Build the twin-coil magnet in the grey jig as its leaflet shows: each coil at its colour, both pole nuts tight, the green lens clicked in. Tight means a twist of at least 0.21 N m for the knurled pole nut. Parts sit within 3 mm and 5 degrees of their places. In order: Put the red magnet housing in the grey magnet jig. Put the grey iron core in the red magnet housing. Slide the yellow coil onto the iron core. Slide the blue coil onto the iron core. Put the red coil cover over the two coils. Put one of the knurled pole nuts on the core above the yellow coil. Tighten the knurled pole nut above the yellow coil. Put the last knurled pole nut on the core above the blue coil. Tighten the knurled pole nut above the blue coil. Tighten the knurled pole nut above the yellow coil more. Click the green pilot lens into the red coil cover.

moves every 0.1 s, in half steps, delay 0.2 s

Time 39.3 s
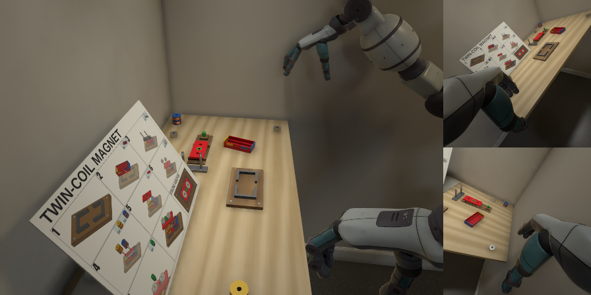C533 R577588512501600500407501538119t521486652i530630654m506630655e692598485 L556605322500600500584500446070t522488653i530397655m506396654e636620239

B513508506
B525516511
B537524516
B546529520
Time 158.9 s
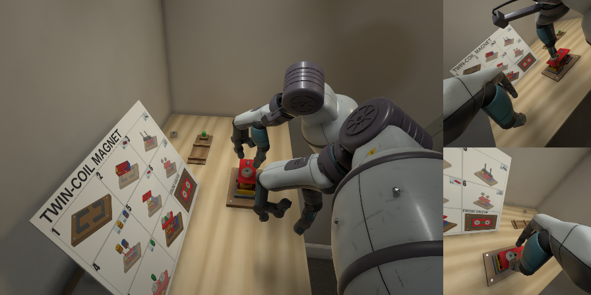C533 R519611411499600502435498576019t521530653i523586655m509554589e622630416 L531606351500600500590500457029t522476654i522408655m509446592e538558225

Rm500500503
R495500504t500495500i499504500m500500502
R487502518
R470504542
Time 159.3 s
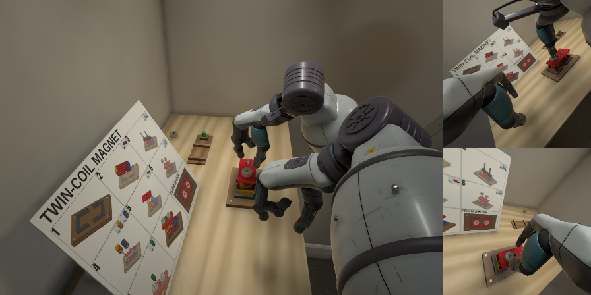C533 R519611411499600502435498576019t521530653i523586655m509554592e622630416 L531606351500600500590500457029t522476654i522408655m509446592e538558225

R451508566500502500500i500501500
R434510586500506500500
R420514601500508500500
R414512612499508502500
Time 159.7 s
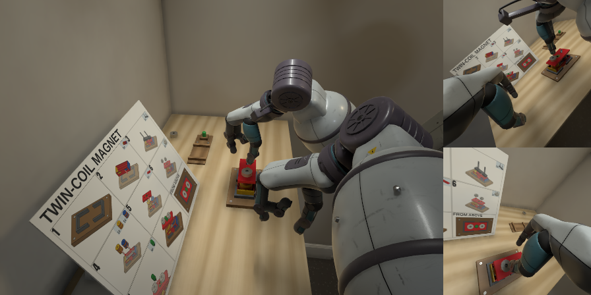C533 R511612422500600502436499577026t521526653i522590655m509554593e617627420 L531605351500600500590500457029t522476654i522408655m509446592e538558225

R412512615501510503500e454460538
R412514615501512503500e449456537
R412516615501512503500
R413518613501512503500
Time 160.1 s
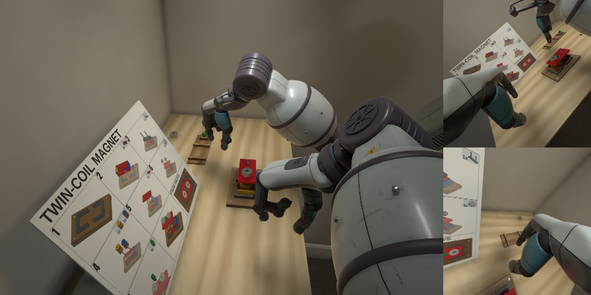C533 R493615445501600501441500581026t521525653i522590655m509554593e606618427 L531605351500600500590500457029t522476654i522408655m509446592e538557225

R413518613502514504500
R413520613502516504500
R416524613502516504500
R421526604502514504500
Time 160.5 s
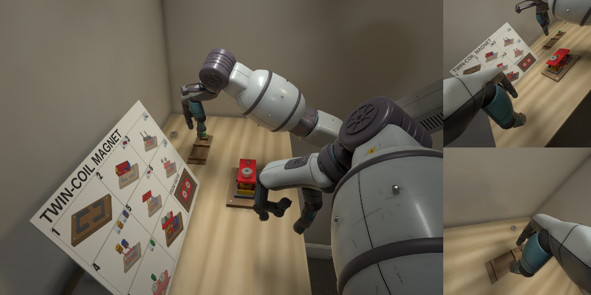C533 R475619469502600501449501586026t521525653i522590655m509554593e592605432 L531606351500600500590500457029t522476654i522408655m509446592e538558225

R432530590502512504500
R448530567502510504500
R467530543502506504500
R482526522502504504500
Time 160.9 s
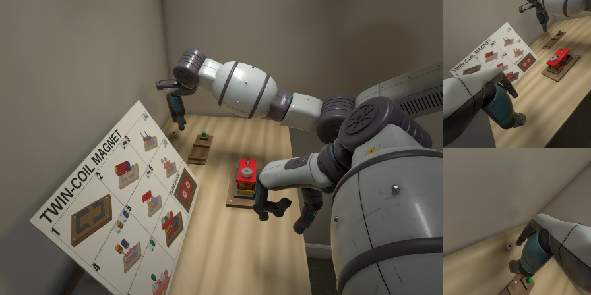C533 R459625489502600500458501591026t521525653i522590655m509554593e578589435 L531606351500600500590500457029t522476654i522408655m509446592e538558225

R493520508
R499512502
hold
hold
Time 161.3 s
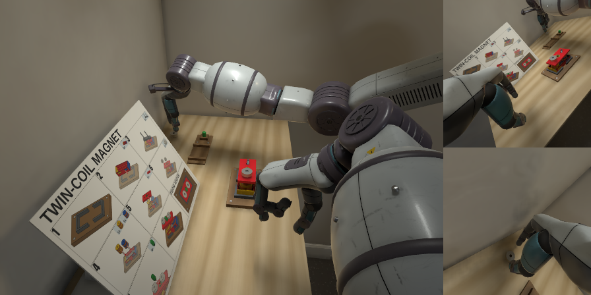C533 R456630494501600500461500592026t521525653i522590655m509554593e576587435 L531606351500600500590500457029t522476654i522408655m509446592e538558225

hold
R500508500
R501516498
R501522498
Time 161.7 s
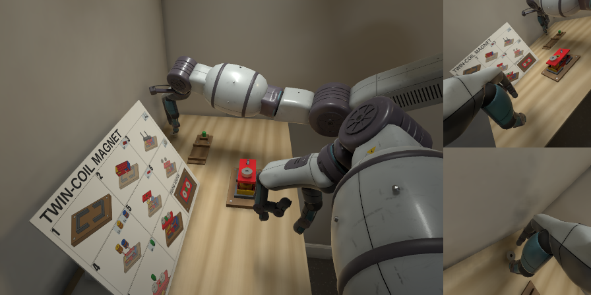C533 R456630494501600501460499592026t521525653i522590655m509554593e577587435 L531606351500600500590500457029t522476654i522408655m509446592e538558225

R498524499
R498522499
R498520499
R500516500
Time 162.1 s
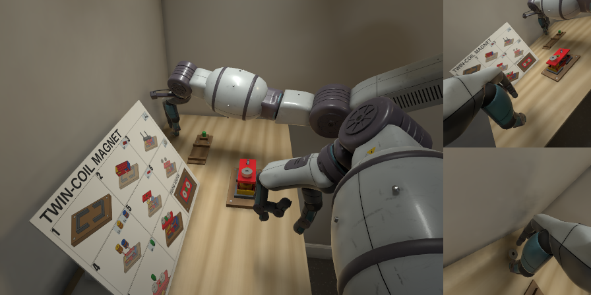C533 R456635493501600501460500592026t521525653i522590655m509554593e577588434 L531606351500600500590500457029t522476654i522408655m509446592e538558225

R500510500t500501500i500498500
Ri500499500
R500504500t500504500i500496499m500500499
Rt500500501i500499500m499500500
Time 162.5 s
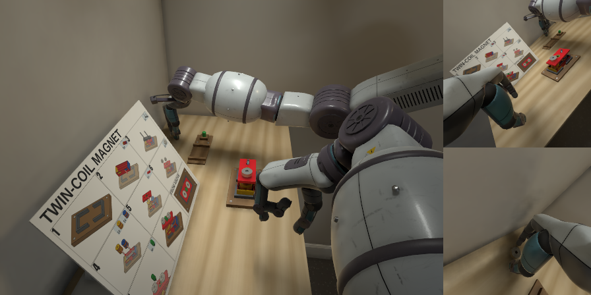C533 R456638493501600501460499592025t521526653i522589655m509554593e577588434 L531606351500600500590500457029t522476654i522408655m509446592e538558225

Rm499500500
Rt500502500i500497500m500500499
Rt500502500i500499500m500500501
Rt500504500i500498500m501500500
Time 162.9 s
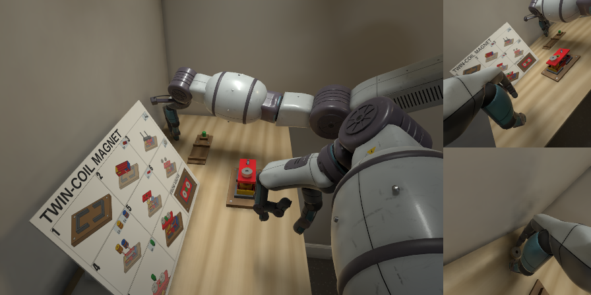C533 R456638493501600501460499592021t521529653i522587655m508554593e577588434 L531606351500600500590500457029t522476654i522408655m509446592e538558225

Rt500501500m500500501
Rt500504500i500496500
Rt500505500i500496500
Rt500505500i500496500
Rt500505500i501496500
Rt500503499m500500499
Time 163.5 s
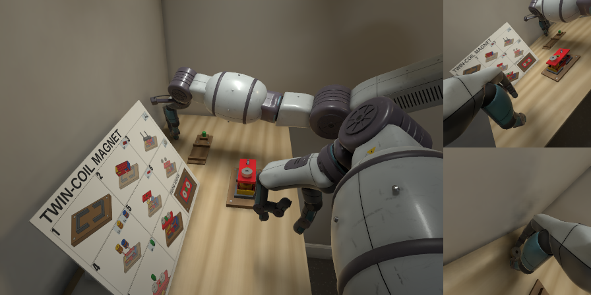C533 R456638493501600501460499592014t521534653i523583655m508554593e577588434 L531606351500600500590500457029t522476654i522408655m509446592e538558225

Rt501506498i501493498m500500497
Rt501509497i501491497m500499496
Rm500500496
Rt501509498i501492498m500500496
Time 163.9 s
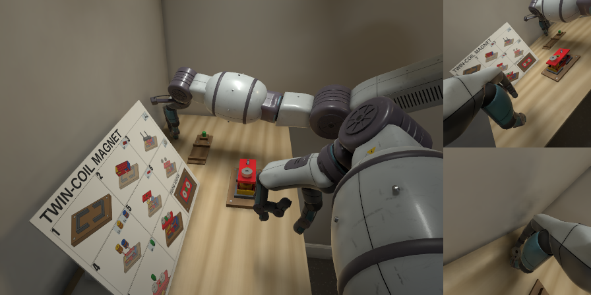C533 R456638493501600501460499592011t521535653i523581654m508554590e577588434 L531606351500600500590500457029t522476654i522408655m509446592e538558225

Rm500500496
Rm500500496
R500498500m500500496
R500490500
